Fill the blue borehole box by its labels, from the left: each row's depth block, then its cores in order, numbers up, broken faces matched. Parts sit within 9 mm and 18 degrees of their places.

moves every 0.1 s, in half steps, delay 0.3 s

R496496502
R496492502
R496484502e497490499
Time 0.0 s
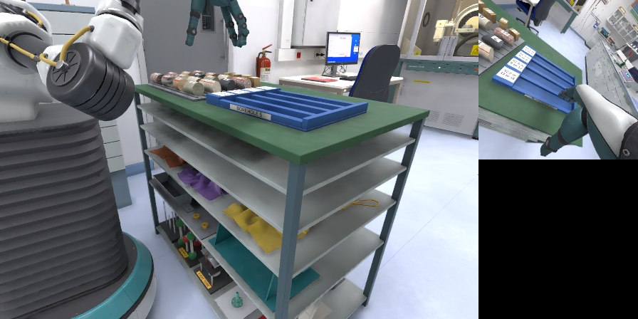C524 R486498409500600500586500551096t515488623i521606624m504606625r487607622l472604602e440514356

R496472502e498482505
R496460502e496472506
R496454500501500497500e495468509
R493438499e499460509
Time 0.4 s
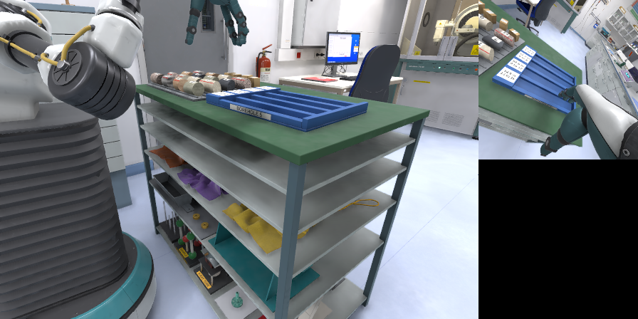C524 R486496409500600500586500551096t515488623i521606624m504606625r487607622l472604602e441514357

R487422495502500495500e496446502
R484408494504500494500e491434495
R482412494504500494500e488432488
R482418494502500495500e488436488
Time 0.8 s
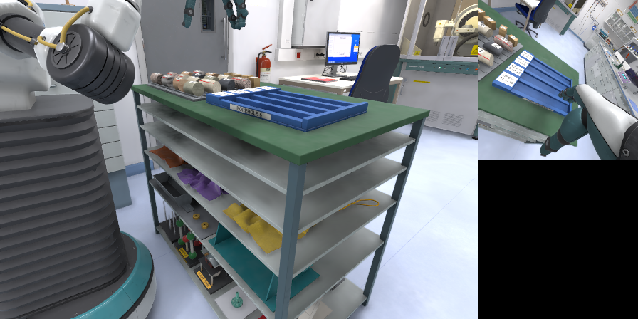C524 R485487408501600501586498551096t515488623i521606624m504606625r487607622l472604602e441508359

R485424495502500495500e488438488
R488428497500500496500e488440488
R488428497500500496500e489442489
R488426497503500497500e488440488
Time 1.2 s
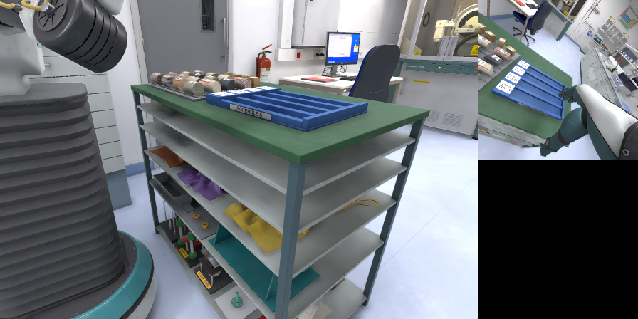C524 R482470407506600504586493551096t515488623i521606624m504606625r487607622l472604602e440495359

R486426497503500497500e488440488
R488428498501500497500e488440488
R488430498500500496500e488442488
R488428498e490440487
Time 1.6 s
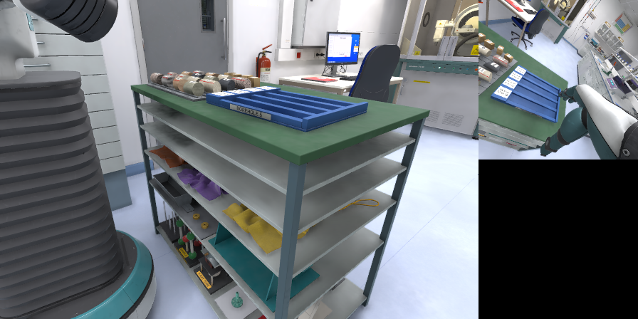C524 R480457406508600505586490551096t515488623i521606624m504606625r487607622l472604602e438484358

R488430498501500497500e490440487
R490432498e490442487
R493432499501502497500e490442487
R493434499e491442489
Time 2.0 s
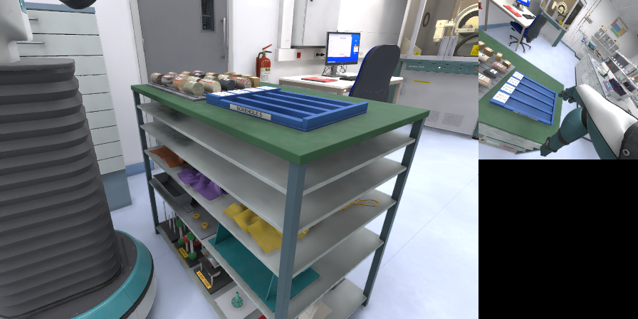C524 R478444405511599507585487551096t515488623i521606624m504606625r487607622l472604602e437472358

R492434501e491442489
R492438501e491444489
R494438502499500498500e491444489
R496442502e493446488
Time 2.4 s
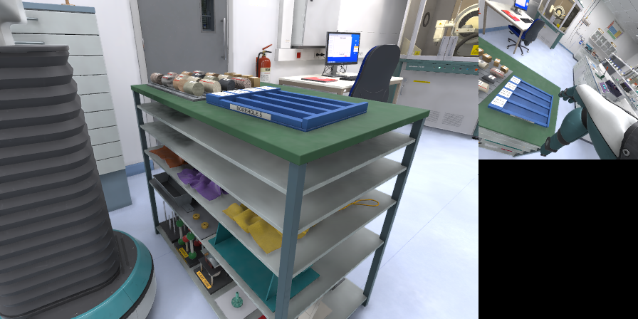C524 R477432404513599508585485550096t515488623i521606624m504606625r487607622l472604602e436461358

R496448502e491448489
R496458502e486452478
R497470503e487464479
R500480504e491480484
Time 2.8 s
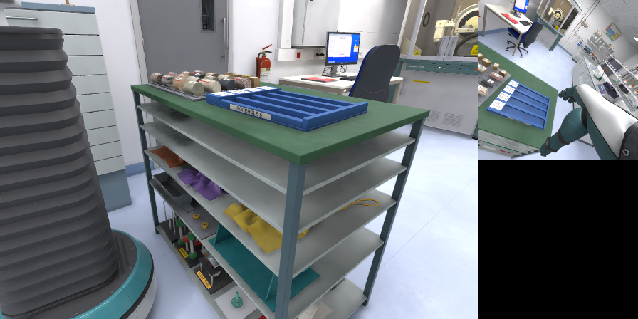C524 R477421404514599508585484550096t515488623i521606624m504606625r487607622l472604602e436451358

hold
hold
hold
hold
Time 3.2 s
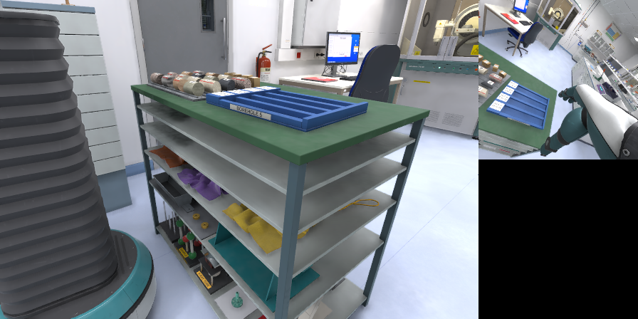C524 R476416403513599508585485550096t515488623i521606624m504606625r487607622l472604602e434444356

hold
R497494503
Rr500499500
Ri501500500m501500500r500482501l500495503
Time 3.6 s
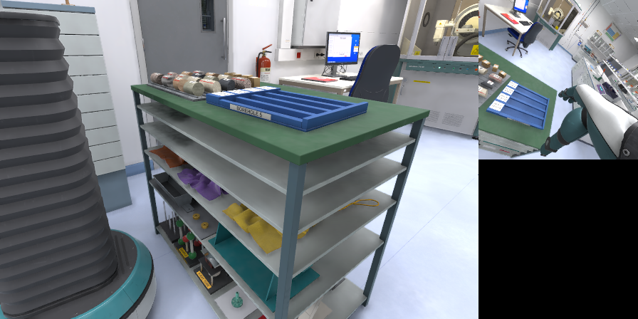C524 R477416403513599508585485550096t515488623i521606624m504606625r487607622l472604602e434444356

Ri502500500r501452490l503467506
Ri502500500m502500500r502439461l507440489
Rr502459450l507445459
Rr501485463l502473455
Rr501498482l501496471
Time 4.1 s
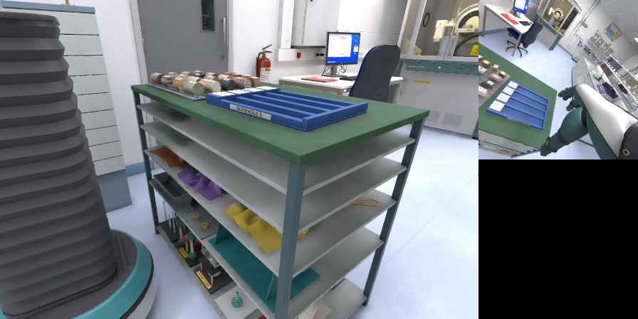C524 R476416403513599508585485550096t515488623i523605624m505606625r488568617l474580609e434444356

Rl500501493
Rt500504501i500494501m500495500r500500496l501501497
R506504508t500512501i500485501m500488500
R517516514503502501500t500512501i500486501m500488500l500500498
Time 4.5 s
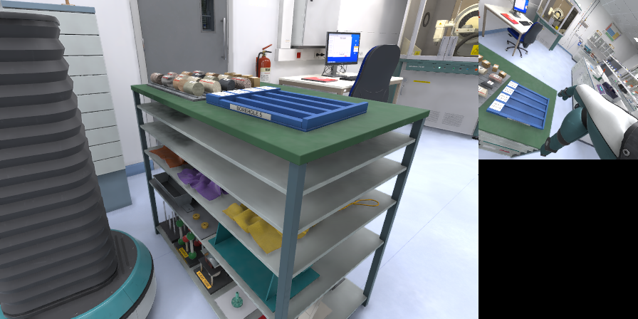C524 R476416403513599508585485550096t515488623i523606624m506606625r490540569l478539562e435444356

R535542522501504502500t500513500i501489500m500488500
R550564525501508502500t500512500i501489500m500488500
R554588525498512505500t500513500i500490500m500488500
R554600519498518505500t500513500i500489500m500488500
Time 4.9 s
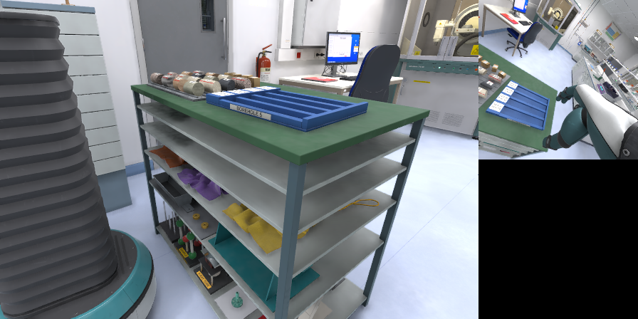C524 R479419405513599509586484549077t515500624i523591626m506594625r490540566l479539560e435445357

R547610513496522506500t500510500i500495500m500490500
R540612507495526504500t500503500i500495500m500495500
R532614499495528504500t500502500m500497500
R525614494497530503500i500497500
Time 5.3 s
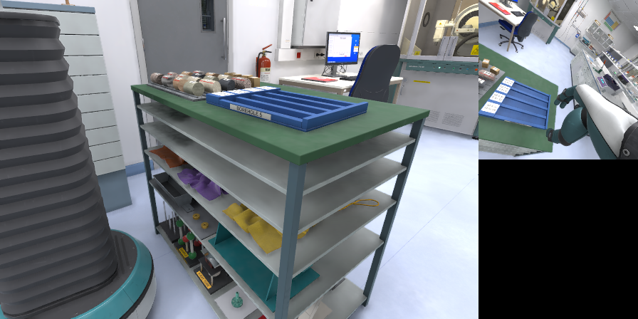C524 R489437408510599507590488542047t515516624i524577626m506579625r490540566l478539560e434457362

R521614489497532503500t500508499i499495499m500495499r500500498l501501498
R519618488497534503500t500501500i500500499m500499500r501500500l501500500
R517618488498532505500i500501500
R518618490498530505500r500500501l500500501
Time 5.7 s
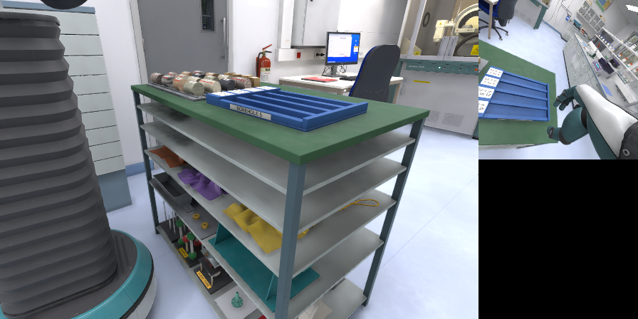C524 R496459408508600503597492524039t515519624i524573626m506574625r490540566l478539560e428471367

R518618490500528504500t500499500
R518620492500528504500
R519620494500528504500
R519616498500526504500
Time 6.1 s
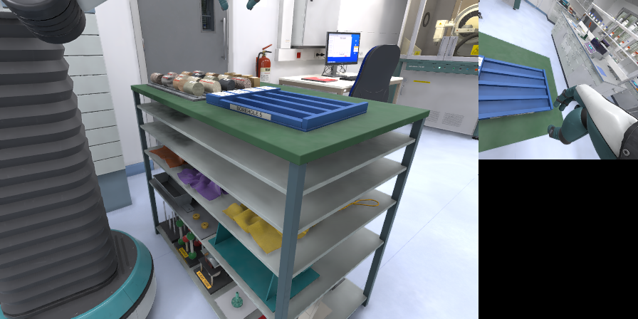C524 R499483405504600501600496503038t515520624i524573625m506573625r490540566l479539560e420484371

R516604502499524503500
R512590503499520503500
R508566503499514503500
R503542503500510500500
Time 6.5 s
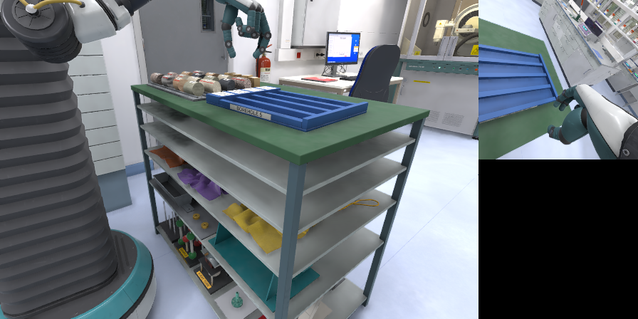C524 R503506404501600501599499486038t515520624i524573625m506573625r490540566l479539560e413493379

R501518502
R499504503
hold
hold
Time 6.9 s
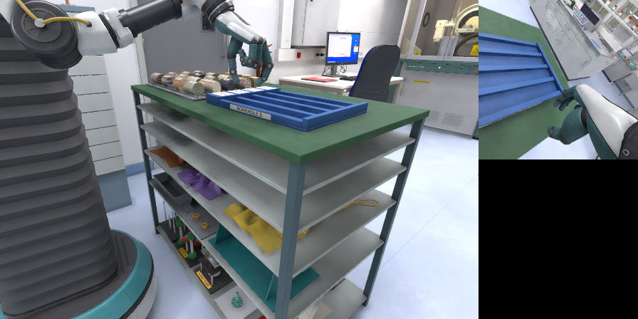C524 R505519404500600500597500476038t515520624i524573625m506573625r490540566l479539560e410497385

hold
hold
R496494502
R494492502
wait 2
R498496501
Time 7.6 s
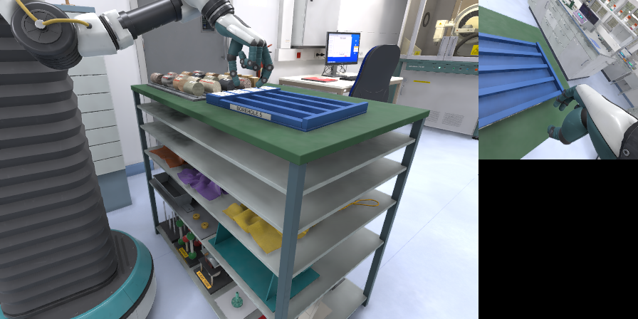C524 R505519404500600500597500476038t515520624i524573625m506573625r490540566l479539560e409497385

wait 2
B501498506
B502495516
B504492528
B506488539
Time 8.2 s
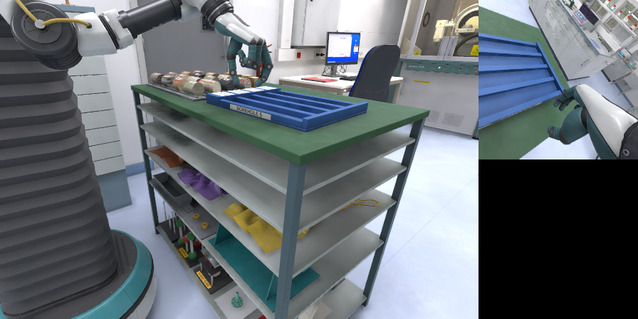C524 R505518405500600500597500476038t515520624i524573625m506573625r490540566l479539560e409497385

B508485549
B509482558
B511480566
B512479571
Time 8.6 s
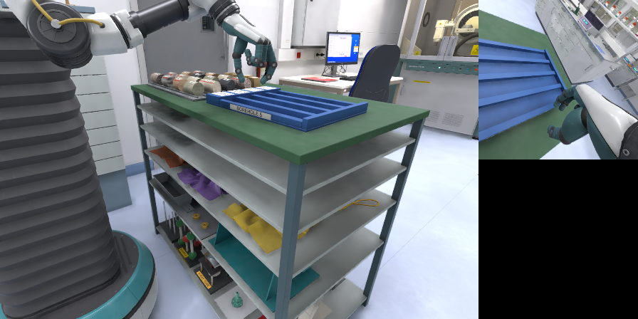C524 R509518415500600500599500483038t515520624i524573625m506573625r490540566l479539560e416497388

B513477577
B513477579
B513476581
B513476580
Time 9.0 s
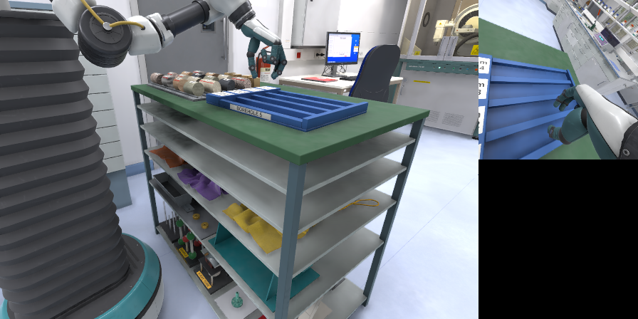C524 R519518442500600500600500502038t515520624i524573625m506573625r490540566l479539560e431497399

B512477578
B512479573
B511480567
B510482559
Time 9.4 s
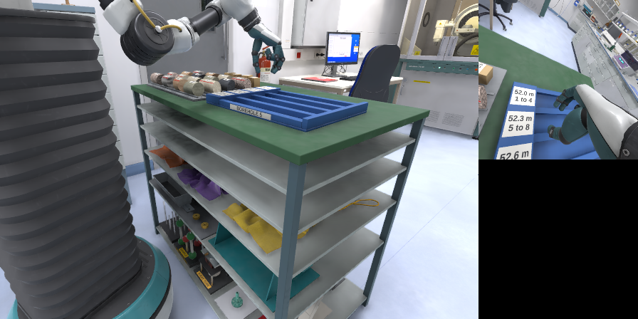C524 R522518479500600500597500525038t515520624i524573625m506573625r490540566l479539560e447497416

R496496500500500500500 B508485551
B506488541
B504491531
B502494519
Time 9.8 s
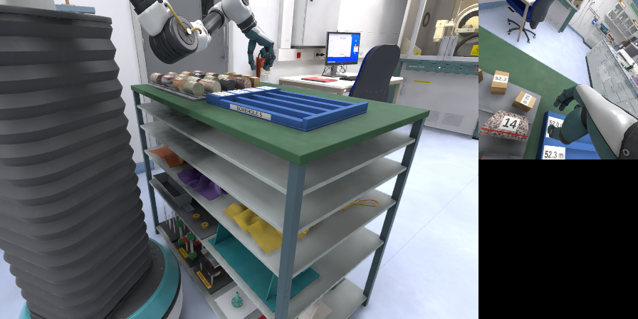C524 R519518510500600500590500544038t515520624i524573625m506573625r490540566l479539560e457497434

hold
hold
hold
hold
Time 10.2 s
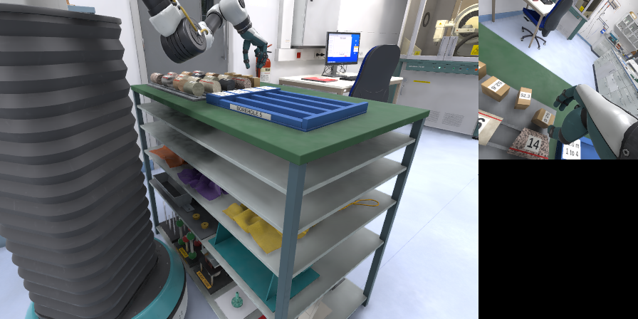C524 R514518524500600500585500553038t515520624i524573625m506573625r490540566l479539560e461497442

hold
R501510502t500502500i500499500m500499500
R503522503t500506499i500497499m500497499r500500498l500500499
R502538504t500503500i500498500m500498500r500500499
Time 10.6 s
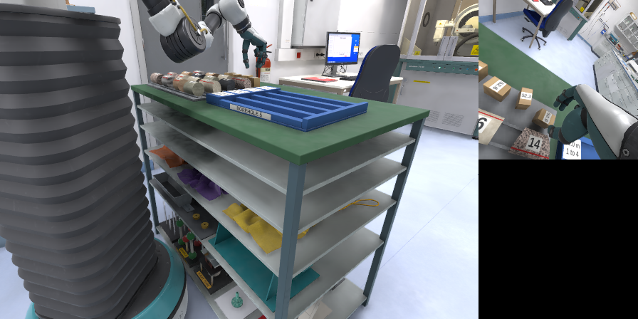C524 R514518524500600500585500553038t515520624i524573625m506573625r490540566l479539560e461497442

R500544504t500499500i500500501m501500500r500500501l501500500
R498544501500498500500i500501500m500501500r500500501l500500501
R500536500m500501500
R499524498
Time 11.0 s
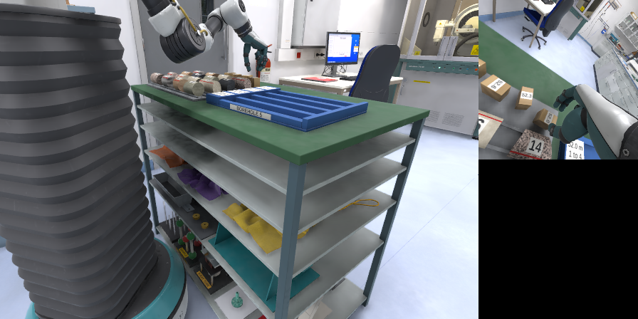C524 R515522525500600500585500553032t515524624i524571625m506571625r490540565l478539559e460498442

R497514499
R497506499
hold
hold
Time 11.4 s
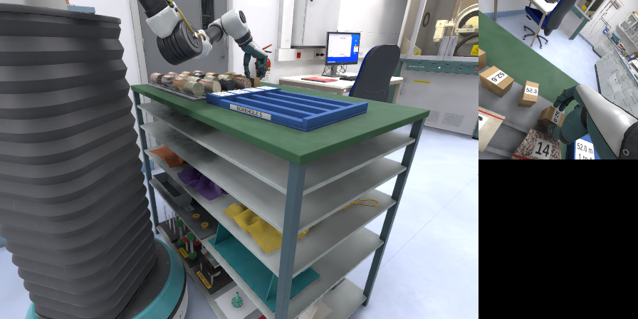C524 R515530525500600500584500553036t515521624i524572625m506572625r490540566l478539560e458499442

hold
Rt500505500i500496500m500495500
hold
Ri500496500m500495500
Rt500501500i500496500m500495500
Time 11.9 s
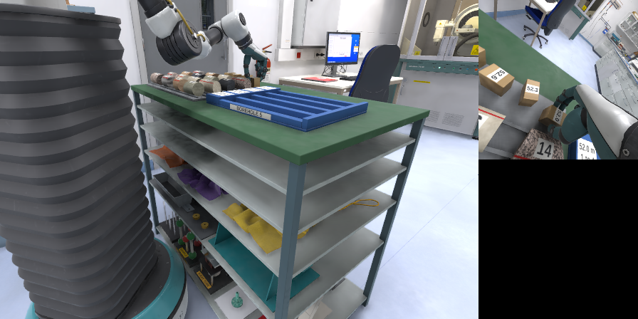C524 R515532525500600500585500553035t515521624i524572625m506572625r490540566l478539560e458499442

Rt500499500m500501500
Rt500506499i500499500m500498499
Rt502521494i499494498m500492496r500500498l501500498
Rt503532489i498487496m499485494r500500497
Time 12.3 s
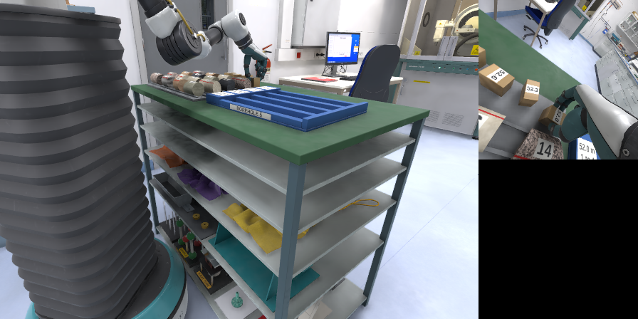C524 R515532525500600500585500553028t515524624i524567625m506567626r490540566l478539560e458499442

R497490499t504533487i498484495m499483493r500500497l501500497
R499476498i498483494m499482493r500500497
R502450499500496500500t503532487r500500497l501500497
R506424498500490500500r500500497
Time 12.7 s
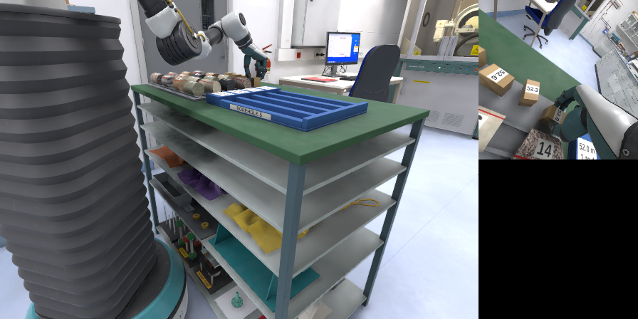C524 R515532525500600500585500553024t515527624i523567625m506567625r490540564l479539558e458499442

R515414494500474500500i498484495r500500497l500500498
R527424486498448501500r500500497l500500498
R533446480498428501500
R532466473498420501500r500501498l500501498
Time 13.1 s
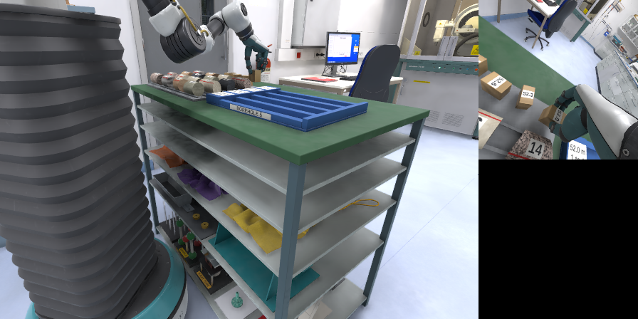C524 R516522525500600500582500557024t515527624i523567625m506566625r490540560l479539555e461497442

R529484466499420503500
R528494460499420503500
R527502451501424502500r499501499l500501499
R529502446501428502500
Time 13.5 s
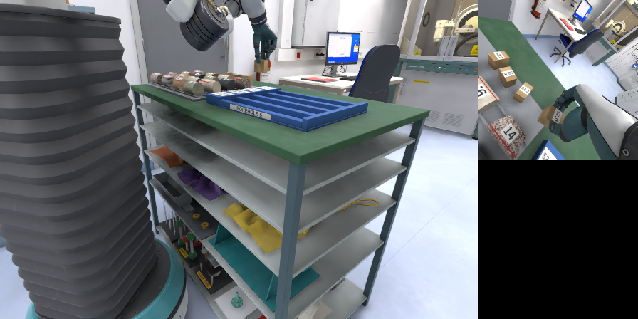C524 R522513521500600498548502587024t515527624i523567625m506566625r491540558l479540552e477488432

R526500439501432502500
R524498433501434502500r500502499l500501499
R521500426503436501500
R517502417503436501500
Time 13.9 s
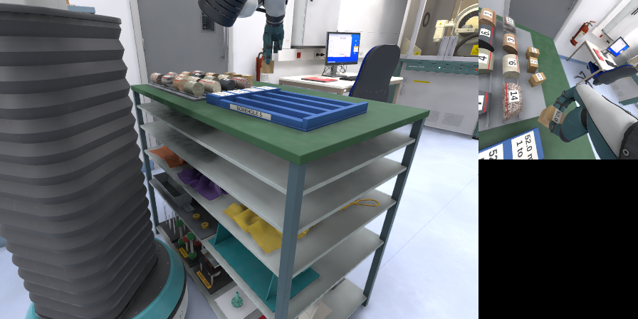C524 R528514512500600497501503600024t515527624i523567625m506566625r490541557l478541551e490474421

R512502415503440501500
R509502420503446501500
R507502434501458502500
R504500453501470502500
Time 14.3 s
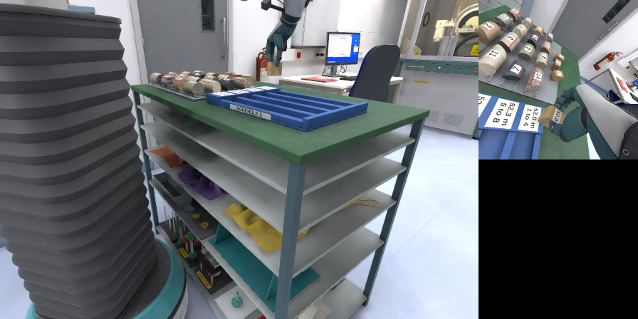C524 R533515498501600498459502591024t515527624i523567625m506566625r490543556l478542551e496462414

R499498472501482502500
hold
R496496495
hold
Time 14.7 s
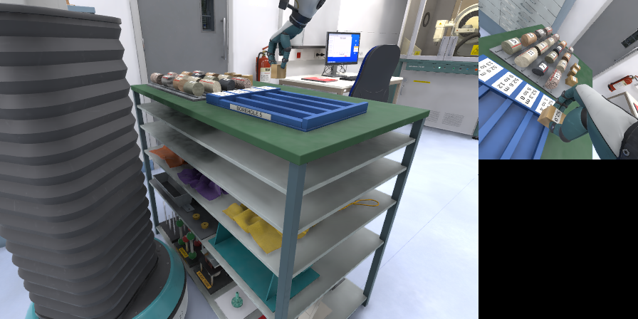C524 R534515486500600500437500578024t515527624i523567625m506566625r490543556l478542550e499457412

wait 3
R497498499
Rt502532487
hold
hold
R495506498
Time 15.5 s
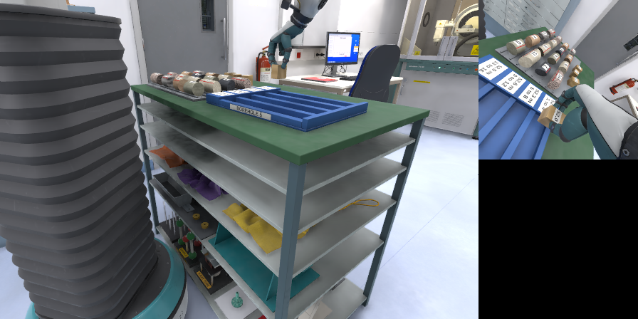C524 R535516485500600500435500576024t515527624i523567625m506566625r490543556l478542550e499456412

R495518498
R495536498501500497500
R497546499
R496550500
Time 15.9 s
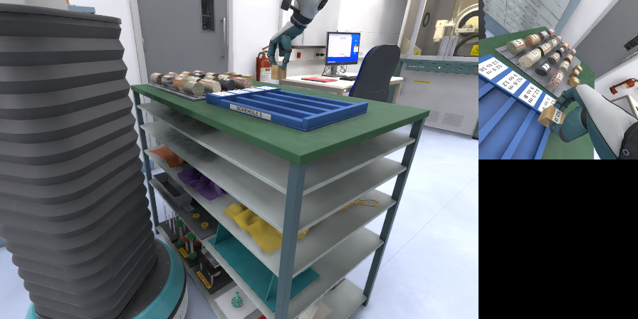C524 R534517485500600500435500576024t515527624i523567625m506566625r490543556l478542550e499456412

R494546502
R493536505
R493528505
R493518503
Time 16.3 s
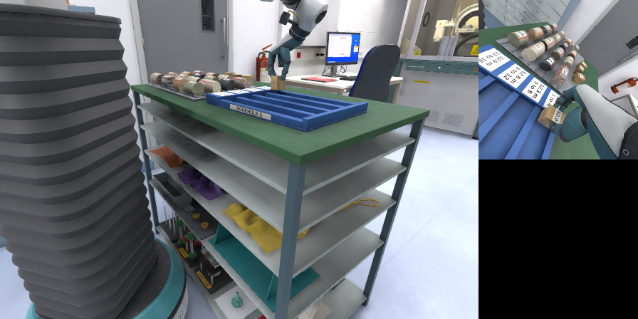C524 R534526485500600500435500576024t515527624i523567625m506566625r490543556l478542550e497462413

R494510502
hold
hold
Rt501525491i499488496m500487495
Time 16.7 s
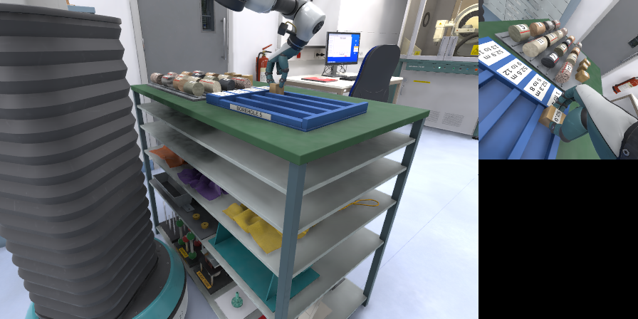C524 R534531486500600500435500576024t515527624i523566625m506566625r490543556l478542550e494467416

Rt500509498i500496499m500495499
Rt500499500i500501500m500501500
Rt500497500i500504500m499503500
Rt500496500i500505500m500505500
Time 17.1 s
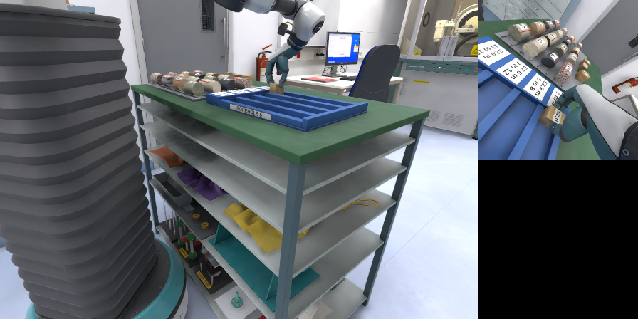C524 R534531486501600501435500576024t515527624i523566625m506566625r490543556l478542550e494467417

Rt500484500i500517501m500517500r500498504l500498504
Rt500486500i500513501m500514500r500499504l500499503
Rt500491500r500498507l501498505
Rl501499502
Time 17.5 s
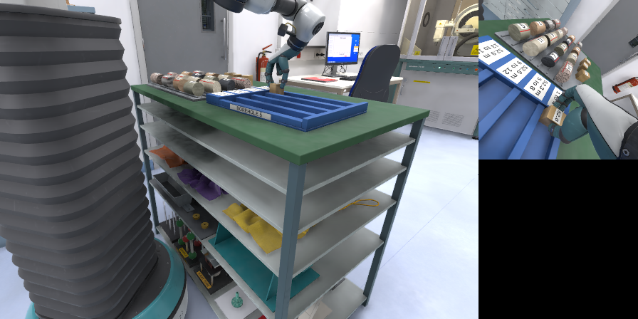C524 R534532486501600500435500576034t515522624i524571625m506571625r490543556l478542551e494468417

Rr500500503l500500502
Rr500500502l500500502
Rr500500502
R496494500t500501500r500500502l500500502
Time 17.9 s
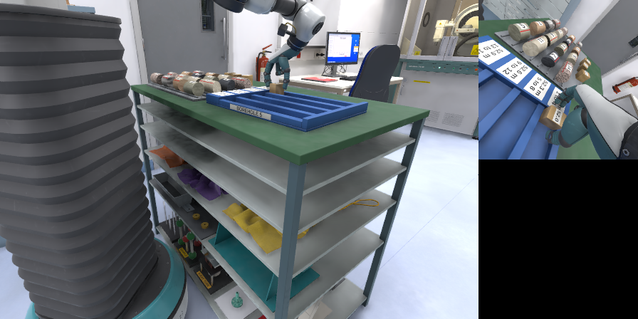C524 R534532486501600500435500576058t515510624i524583626m506583625r490541563l478540556e494468417

hold
R497492499r500500501
R497482499l501500501
R495470498500498500500
R489452494502490499500
R480442489503478501500l500499501
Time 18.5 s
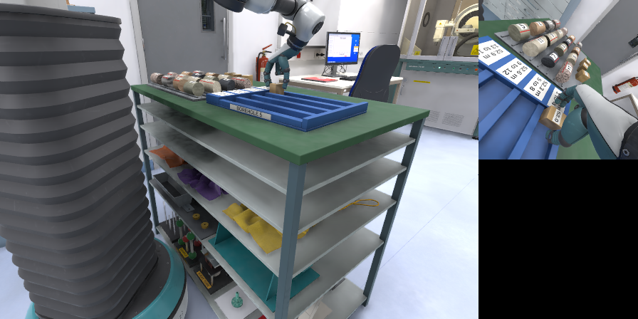C524 R534532486501600500435500576057t515511624i524583626m506583625r490540566l478540558e494467417

R466450477502458504500
R453470470503440507500
R446488464503430507500
R448496464503430507500
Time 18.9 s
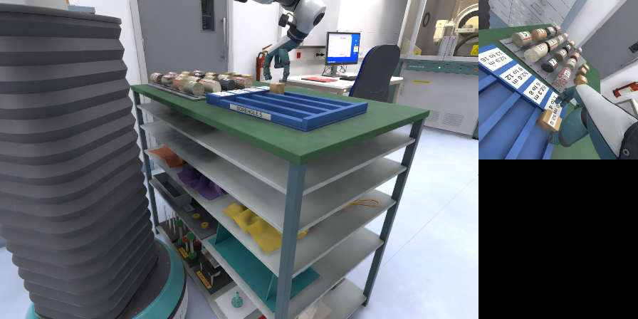C524 R532524485501600501431500572057t515511624i524583626m506583625r490540566l479540559e496462413

R454500468501438508500
R462502473501448506500
R472502481500462504500
R481500486499476503500
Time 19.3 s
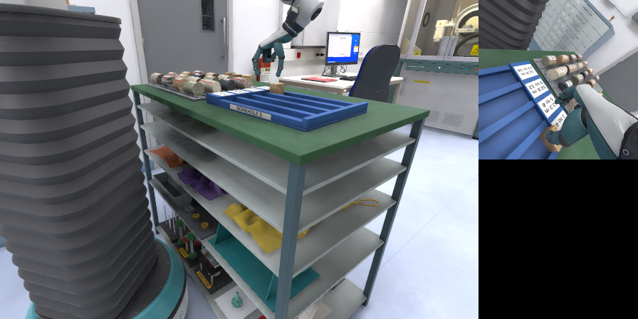C524 R523521479496600503407495538057t515511624i524583626m506583625r490540566l478539560e497462414

R489498494499488503500
hold
hold
R497496499
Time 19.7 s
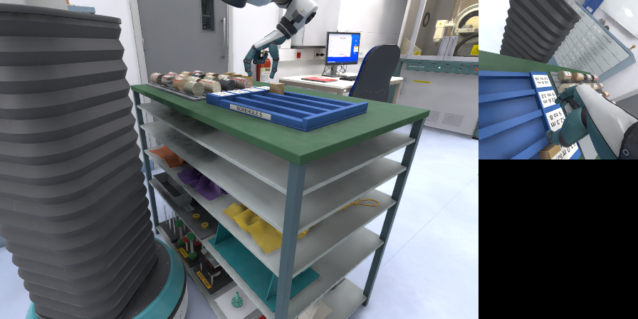C524 R518522475492600501401492511057t515511624i524583626m506583625r490540566l478539560e495466417

hold
B500500503
B502501511
B503502523
B505503535
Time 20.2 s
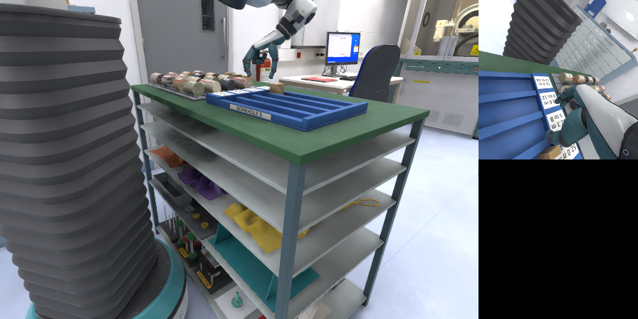C524 R518522475491600501401491509057t515511624i524583626m506583625r490540566l478539560e495466417

B507504546
B509505555
B509505564
B510506571
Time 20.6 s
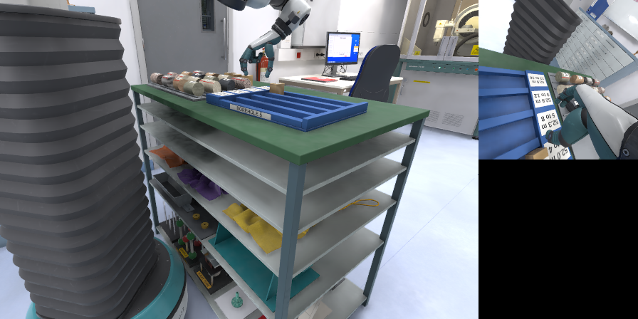C524 R514522484491600501400491503057t515511624i524583626m506583625r490540566l478539560e495466425

B511506577
B511507578
B512507580
B512507579
